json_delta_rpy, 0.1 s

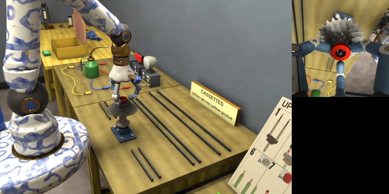R 377 54 159, 0 1 -100, -97 24 1, 44, tips 0 -30 133, 26 15 132, -26 15 132. Base. Camera 75 -716 603, 41 78 -46, 89 -46 2

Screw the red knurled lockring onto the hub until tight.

{"arm": {"position": {"x": -0.2, "y": 0.5, "z": 0.4}, "rotation": {"roll": -0.1, "pitch": 0.1, "yaw": 0.1}}}
